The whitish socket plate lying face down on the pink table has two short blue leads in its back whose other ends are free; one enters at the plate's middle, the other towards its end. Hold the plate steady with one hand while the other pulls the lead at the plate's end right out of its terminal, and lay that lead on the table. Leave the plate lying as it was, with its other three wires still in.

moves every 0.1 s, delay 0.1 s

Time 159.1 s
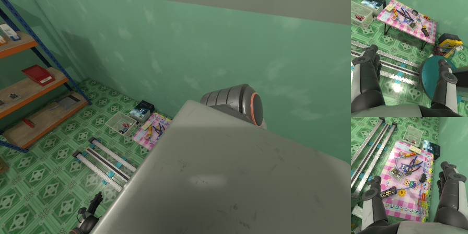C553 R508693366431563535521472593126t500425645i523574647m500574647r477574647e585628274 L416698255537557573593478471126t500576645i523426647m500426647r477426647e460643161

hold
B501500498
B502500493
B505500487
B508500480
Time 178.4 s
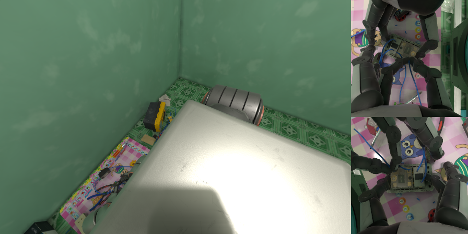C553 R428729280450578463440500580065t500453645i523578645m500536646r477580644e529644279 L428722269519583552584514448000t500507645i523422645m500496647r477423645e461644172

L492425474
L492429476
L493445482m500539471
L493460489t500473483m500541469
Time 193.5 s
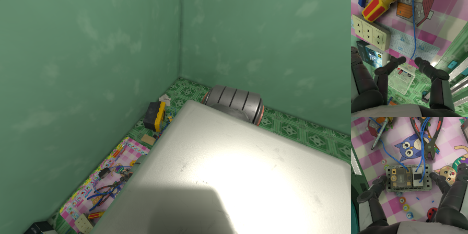C553 R429726280451579463440500580094t500441645i523599632m500552647r477601630e530644278 L403723210464593512589537473017t500520645i523398630m500485646r477397629e484640154

R505477504t500505500r500501499 L505468494506503498500
R509472507 L506466493508503497500
R513468510 L505469494508503497500
R515466511 L504475495506502498500
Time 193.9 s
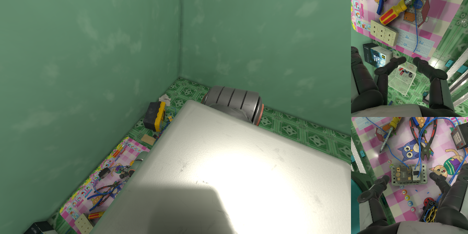C553 R432715282451579463440500580089t500446645i523602629m500552647r477602629e536643276 L406709208468592522589538473014t500517645i523398630m500485646r477397629e486635143

R514469511 L503484497504502499500
R511476508 L502493499
R508484505
R503492503
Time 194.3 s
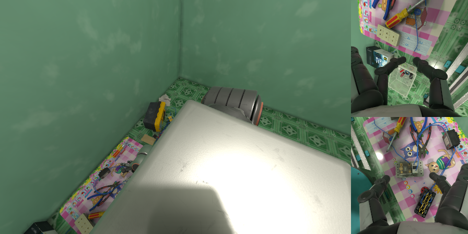C553 R438703287450579463440500580089t500446645i523602629m500552647r477602629e544643276 L407703207469591527589538473014t500517645i523398630m500485646r477397629e486632136

hold
hold
hold
hold
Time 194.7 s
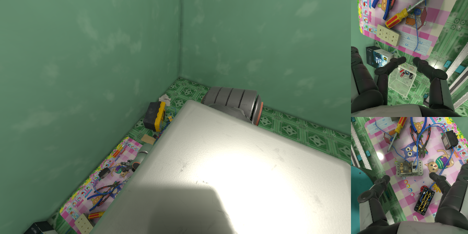C553 R438701287451579463440500580089t500446645i523602629m500552647r477602629e545643276 L407703207470591527589538473014t500517645i523398630m500485646r477397629e486632136

hold
hold
hold
hold
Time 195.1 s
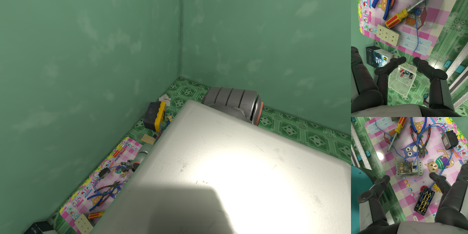C553 R438701287451579463440500580089t500446645i523602629m500552647r477602629e545643276 L407703207470591527589538473014t500517645i523398630m500485646r477397629e486632136

hold
hold
hold
hold
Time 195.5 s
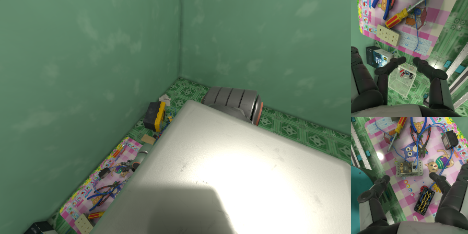C553 R438701287451579463440500580089t500446645i523602629m500552647r477602629e545643276 L407703207470591527589538473014t500517645i523398630m500485646r477397629e486632136

hold
hold
hold
hold
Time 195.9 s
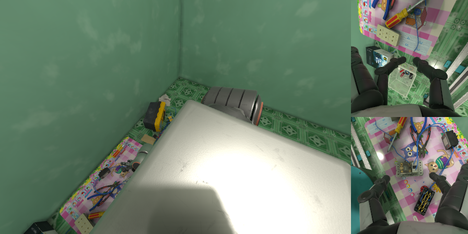C553 R438701287451579463440500580089t500446645i523602629m500552647r477602629e545643276 L407703207470591527589538473014t500517645i523398630m500485646r477397629e486632136

hold
hold
hold
hold
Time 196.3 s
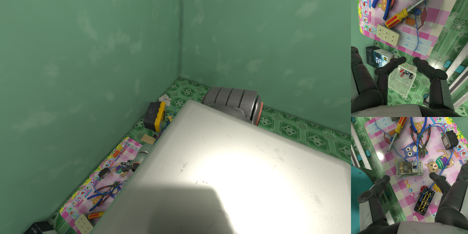C553 R438701287451579463440500580089t500446645i523602629m500552647r477602629e545643276 L407703207470591527589538473014t500517645i523398630m500485646r477397629e486632136

hold
hold
hold
hold
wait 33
done
